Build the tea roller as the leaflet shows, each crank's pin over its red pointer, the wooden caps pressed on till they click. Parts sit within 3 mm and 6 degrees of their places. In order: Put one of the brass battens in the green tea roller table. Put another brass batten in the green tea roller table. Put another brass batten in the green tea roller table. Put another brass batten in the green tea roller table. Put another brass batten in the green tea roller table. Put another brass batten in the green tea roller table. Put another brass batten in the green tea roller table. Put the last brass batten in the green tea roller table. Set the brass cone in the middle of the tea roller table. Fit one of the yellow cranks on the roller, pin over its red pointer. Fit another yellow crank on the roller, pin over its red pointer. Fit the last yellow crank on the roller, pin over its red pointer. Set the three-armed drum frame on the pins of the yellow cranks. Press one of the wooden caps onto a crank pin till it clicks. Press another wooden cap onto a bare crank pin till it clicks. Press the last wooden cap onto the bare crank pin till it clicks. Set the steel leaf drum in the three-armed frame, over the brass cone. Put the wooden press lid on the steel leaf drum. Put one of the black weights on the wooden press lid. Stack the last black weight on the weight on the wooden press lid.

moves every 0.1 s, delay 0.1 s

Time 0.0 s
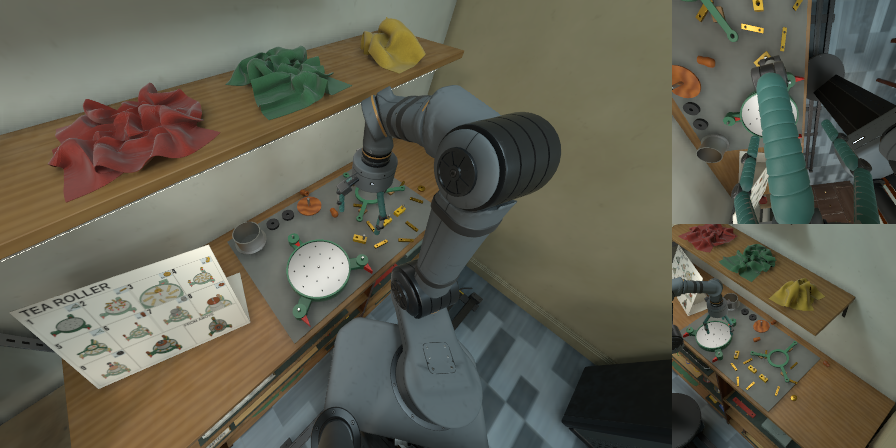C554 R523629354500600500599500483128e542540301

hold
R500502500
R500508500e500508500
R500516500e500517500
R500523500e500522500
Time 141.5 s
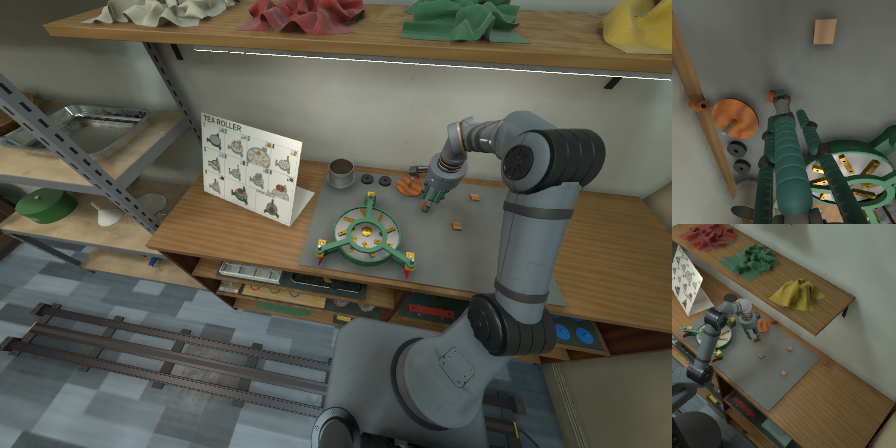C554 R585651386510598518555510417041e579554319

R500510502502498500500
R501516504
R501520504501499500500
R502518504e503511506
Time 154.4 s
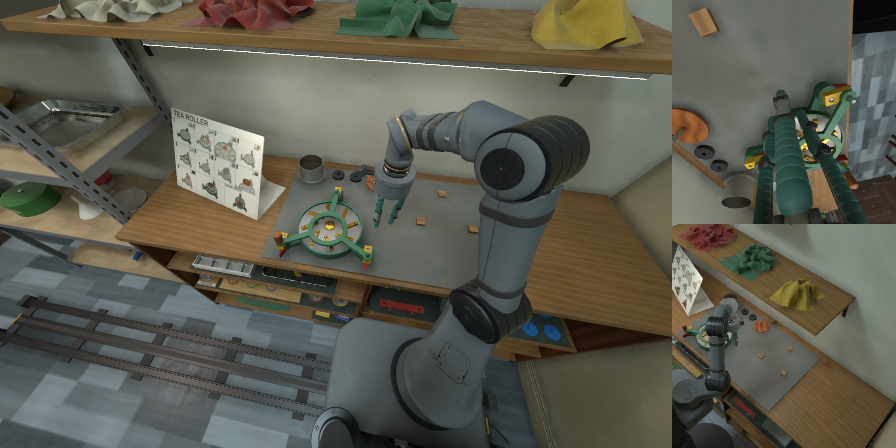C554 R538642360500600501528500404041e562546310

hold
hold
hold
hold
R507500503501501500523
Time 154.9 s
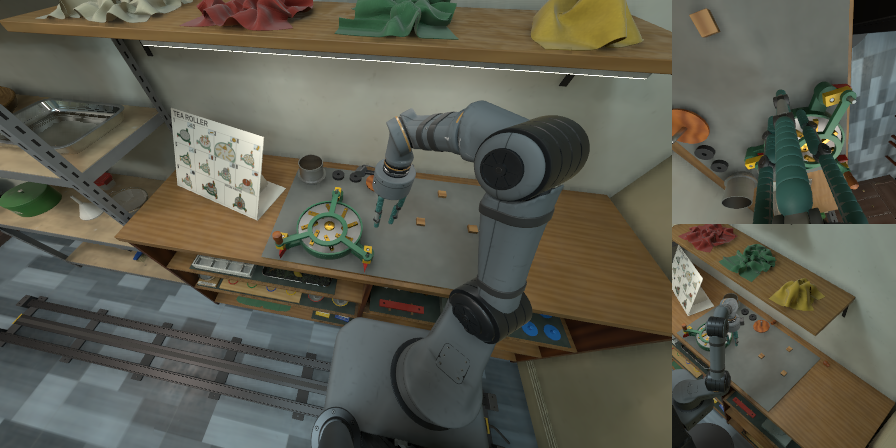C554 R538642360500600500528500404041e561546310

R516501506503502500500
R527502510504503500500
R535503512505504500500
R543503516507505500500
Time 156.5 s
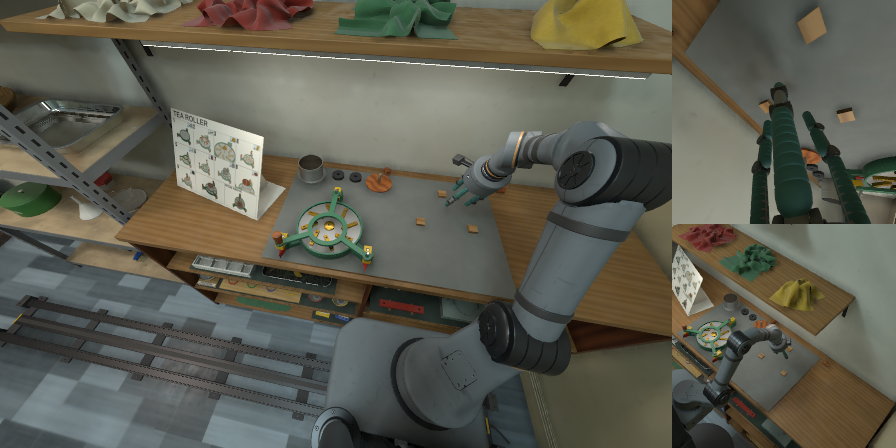C554 R611647388505592538501538408064e592551308

R550503519508505500500e526517503
R549503519508505500500
R549503519509506500500
R549502520509506500500
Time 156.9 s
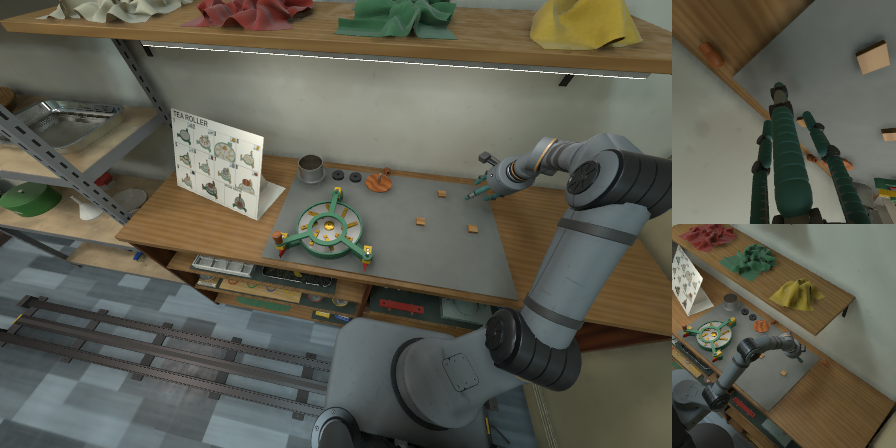C554 R633648396508587548493549413064e603558311

R549502519509506500500
R550503519509506500500
R548503518509505500500
R540503517507504499500
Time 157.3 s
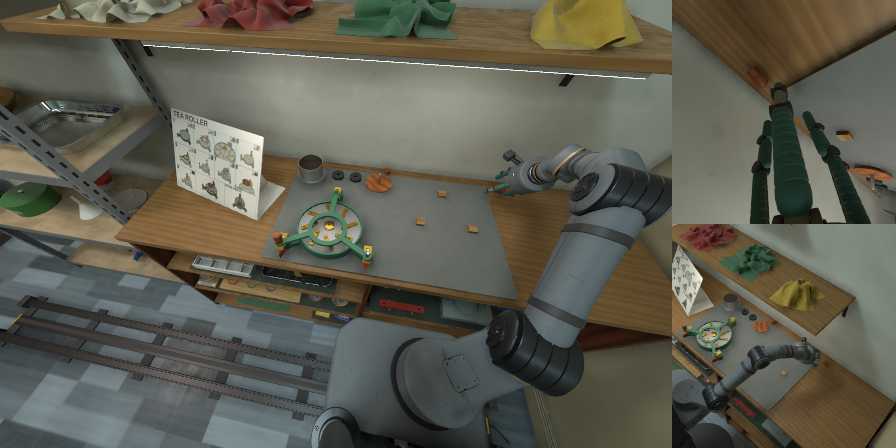C554 R655650403512581557485559420064e615567314

R531503515506504499500
R517505514
R508508511502501500500
R502507508
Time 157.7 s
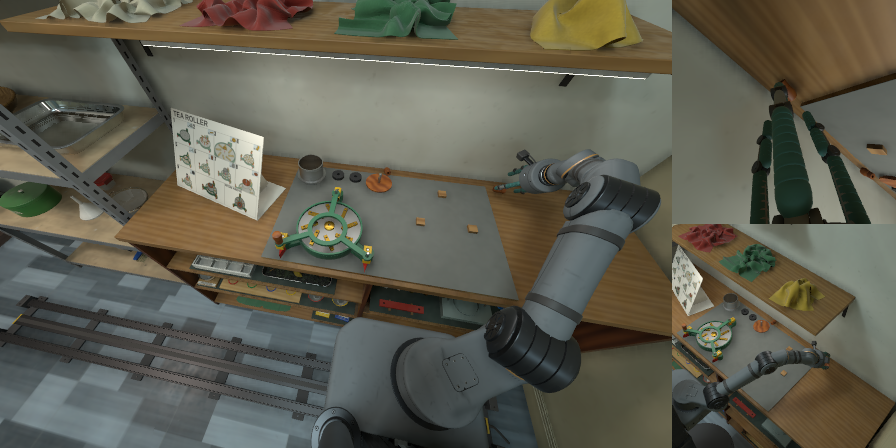C554 R667652409515577562482564425064e622577318

R500504504
R499501502
hold
hold
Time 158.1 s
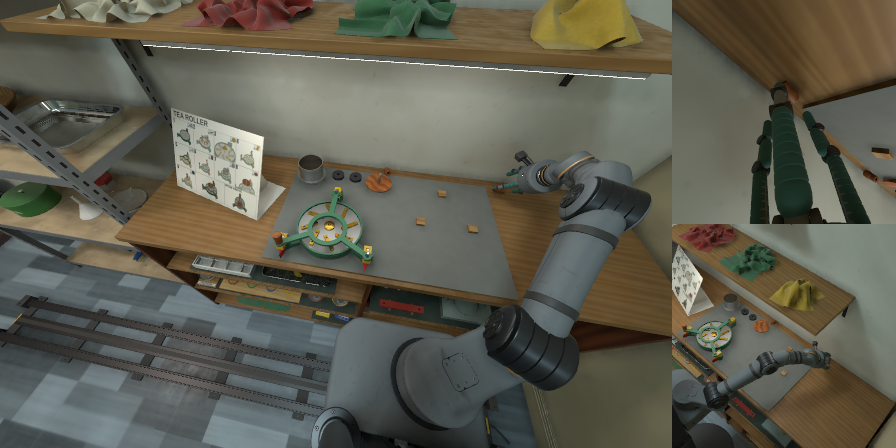C554 R668653411515577562482564426064e623579320

hold
R501503504500500499500
R502508508500501498500
R504514512
R505517514
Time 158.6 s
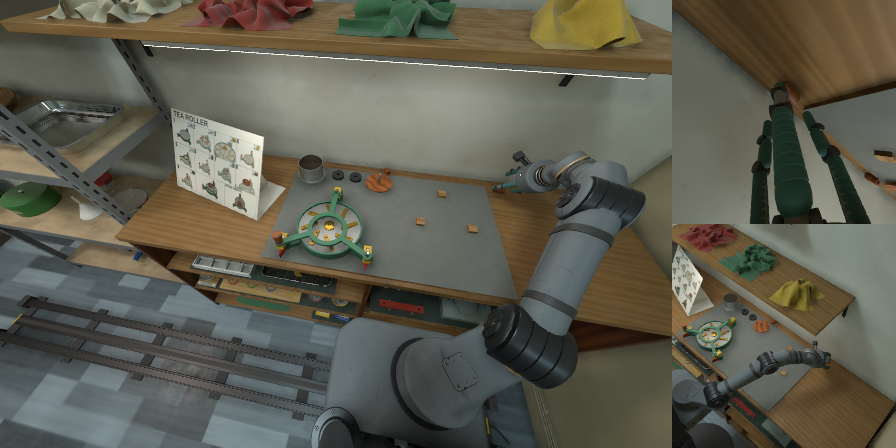C554 R668655412517577562482564426064e622580321

R504515512
R502510509500500499500
R501505505
R501502502
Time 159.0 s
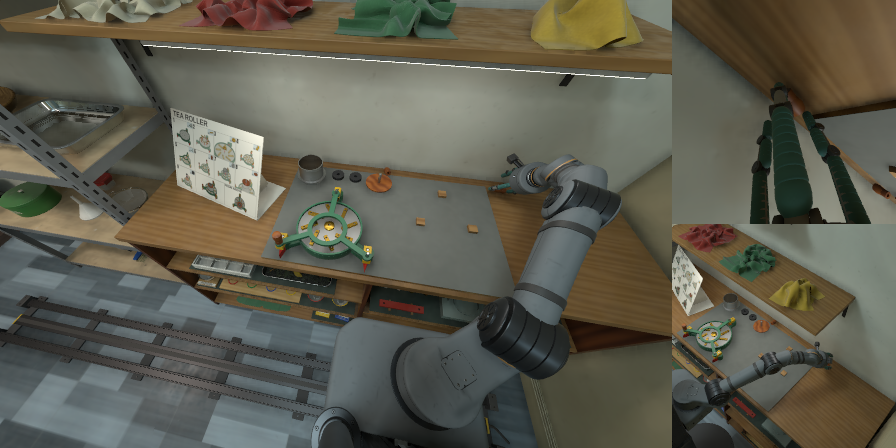C554 R669661417517577562482564425064e623587326

hold
hold
R500500500500500500473
hold
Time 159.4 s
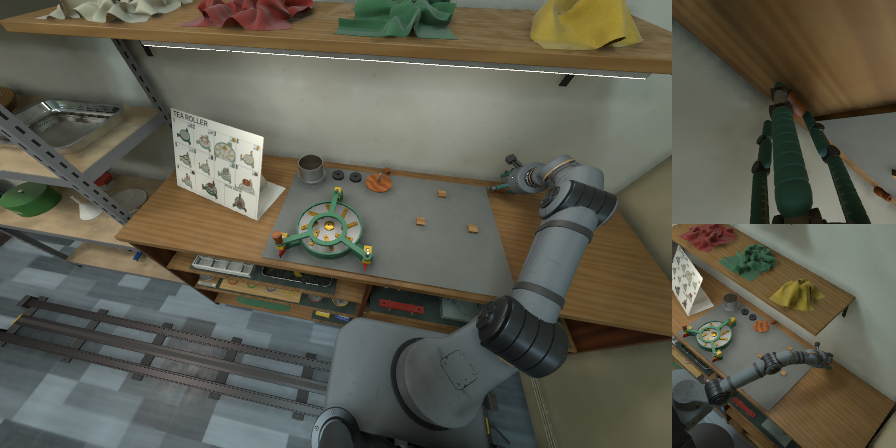C554 R670662418518576562483564426064e623588327

hold
hold
hold
hold
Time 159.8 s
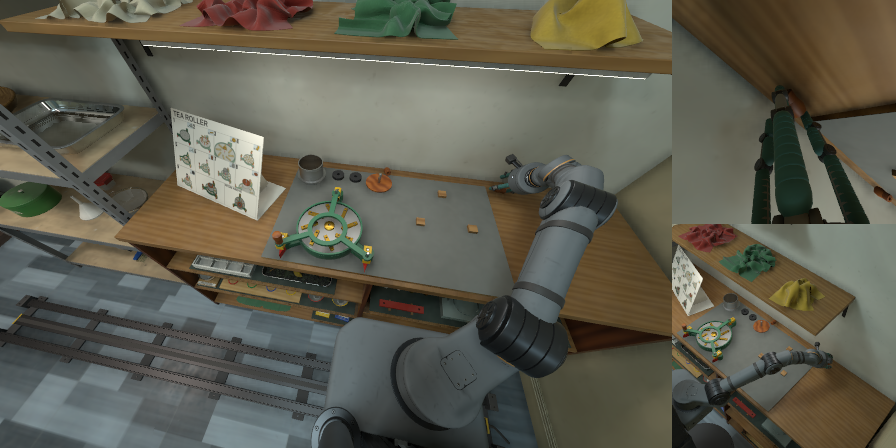C554 R670662418518576562483564425053e623588327

hold
hold
hold
hold
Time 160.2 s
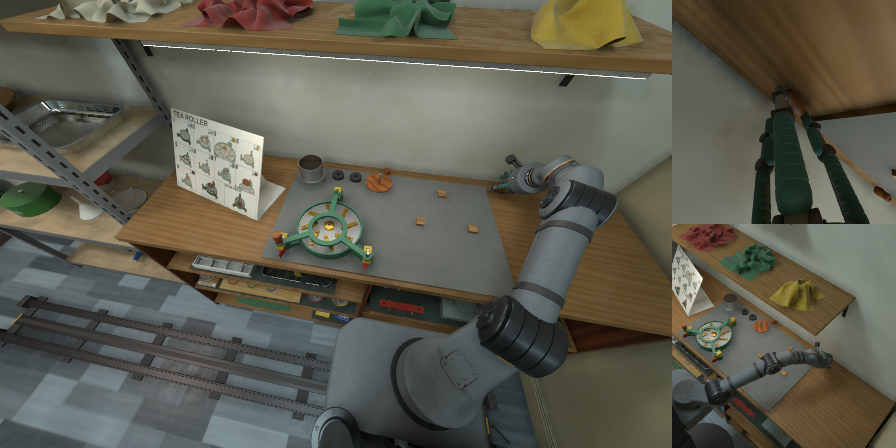C554 R670662418518576562483564425052e623588327

hold
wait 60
R499494499
R499488495
R501484486
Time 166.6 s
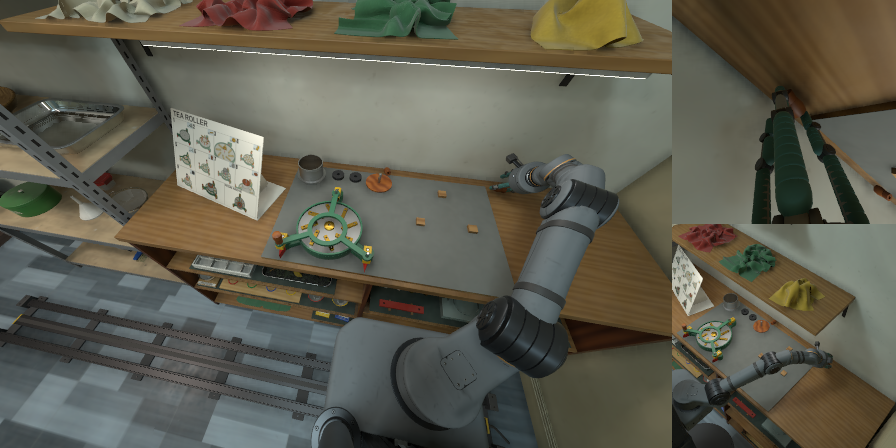C554 R670660417518576562483565426052e623587326

R505484477500499500500e504485478
R507489468e507486471
R509494462499498500500
R508498466
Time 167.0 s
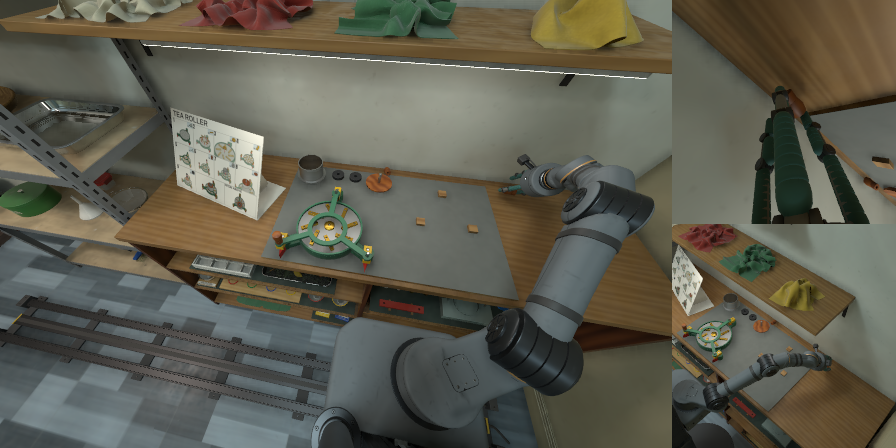C554 R672655406518576562484565425052e624580318

R506501474499499500500
R503506485
R501510493
R500509498
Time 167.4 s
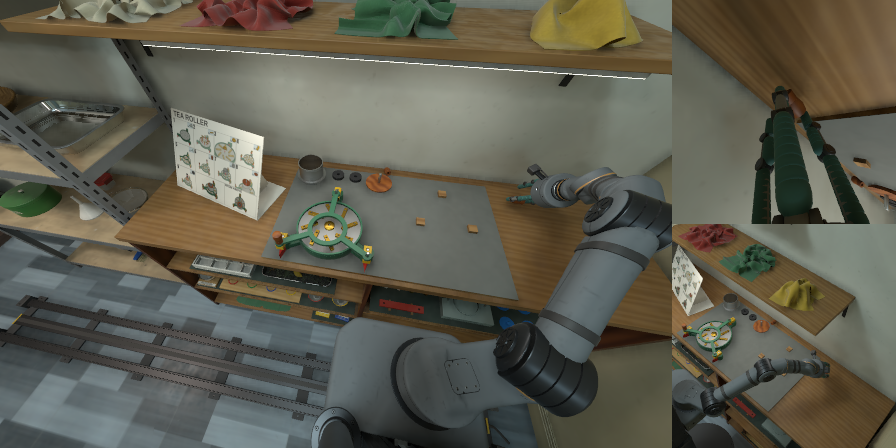C554 R674656397517577562485564425052e626577309

R500505500
hold
hold
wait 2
R500500500
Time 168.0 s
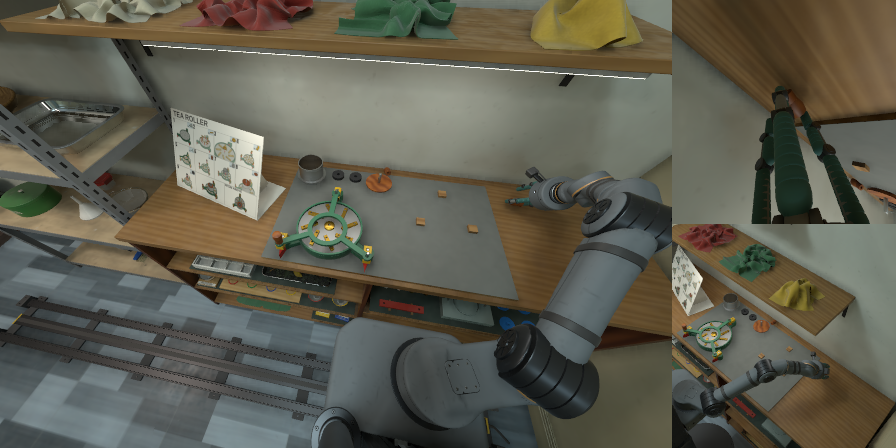C554 R674658396517577562485564424052e627578309

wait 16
R500501500499499500500
R499503500498499501500
R499504500498499501500
R500504499
R500504500
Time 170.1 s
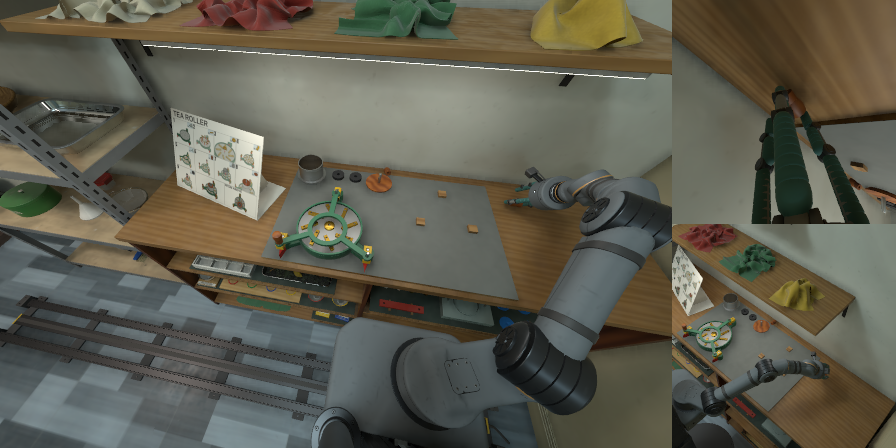C554 R674659396516578560485562423052e627579310

R500504500
R500504500
R500505500
R500504500
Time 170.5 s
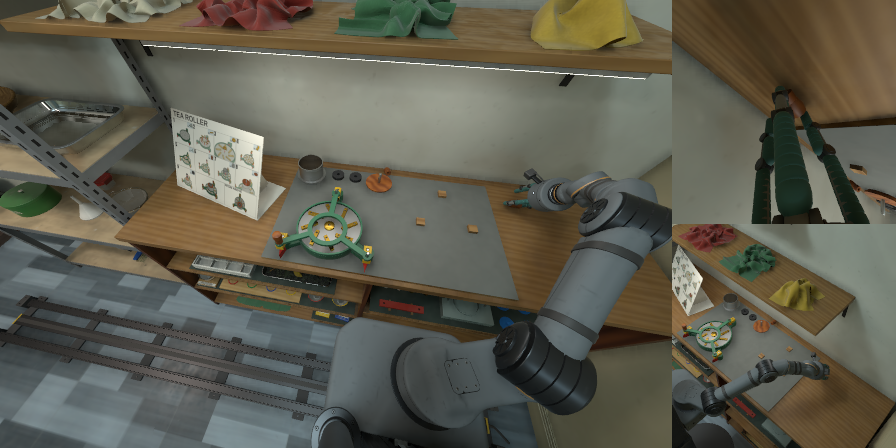C554 R674660396516578560486562423052e627580310

R500503500
hold
hold
hold
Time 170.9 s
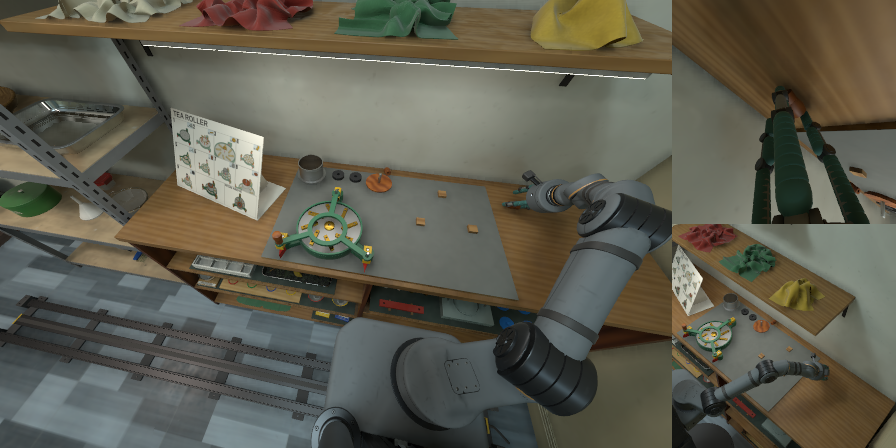C554 R674662396516578560486562423052e627581310

hold
R500500500500500500510
hold
hold
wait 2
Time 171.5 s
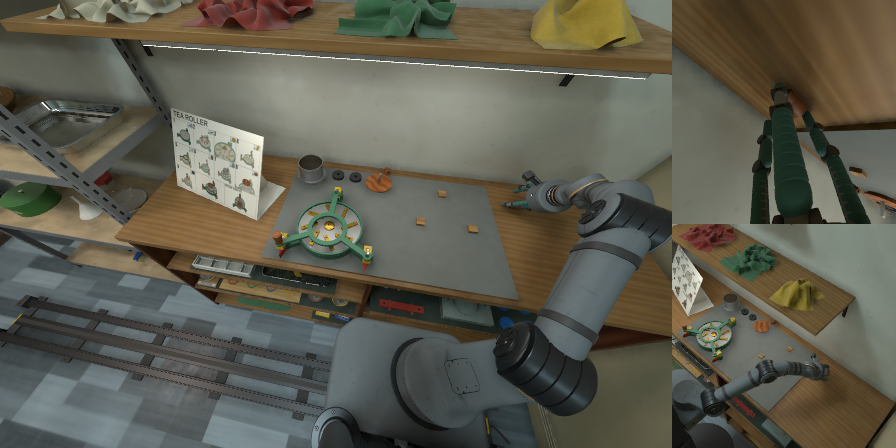C554 R674662396516578560486562423062e627581310

hold
R499494495
R497487490
R494480483498500500500
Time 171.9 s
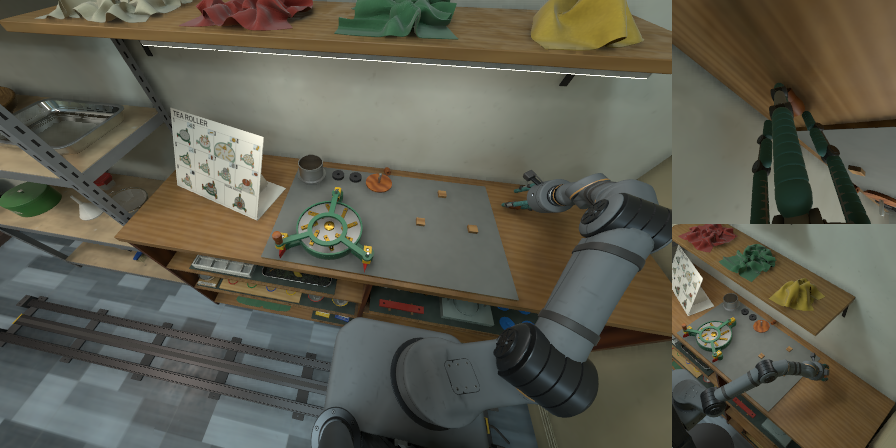C554 R674660395516578560486562423062e627580309

R488479478495500501500
R482487477489500503500
R478497479484500505500
R476502481482500505500
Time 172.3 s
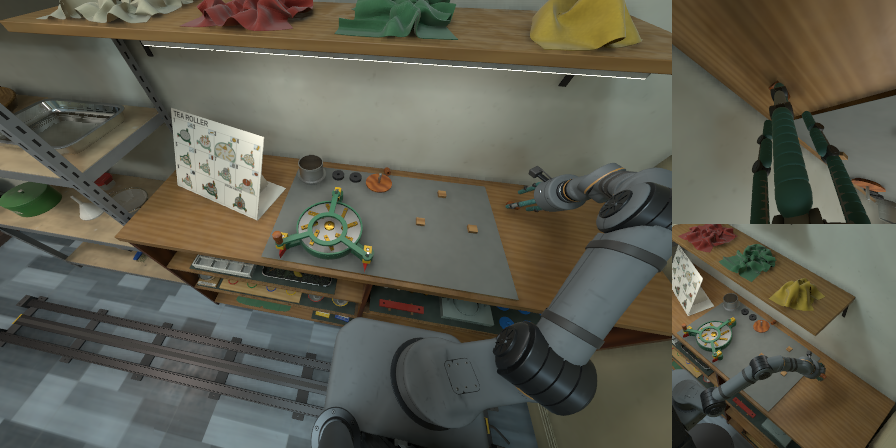C554 R668653386514584552484553417062e623569306

R476502480481500505500
R476501479481500504500
R477501479482500504500
R478501482483500504500
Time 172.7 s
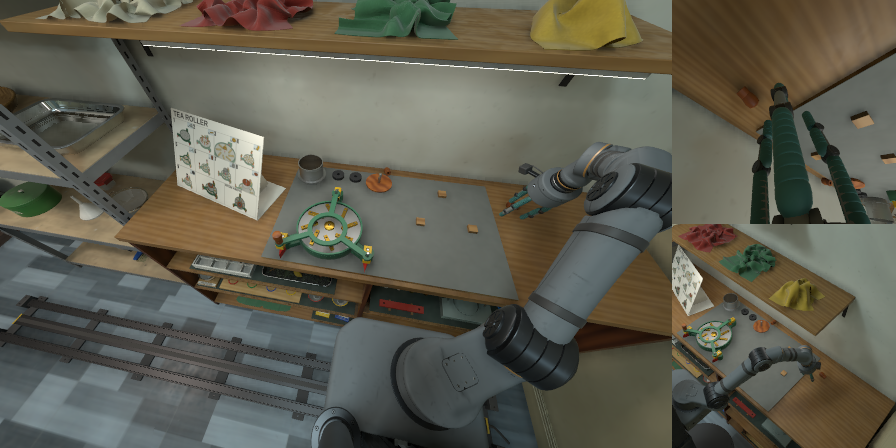C554 R657654377507596528482529406062e618565311

R480501483484500504500
R482501485486500503500
R486500488489500503500
R490500491492500502500
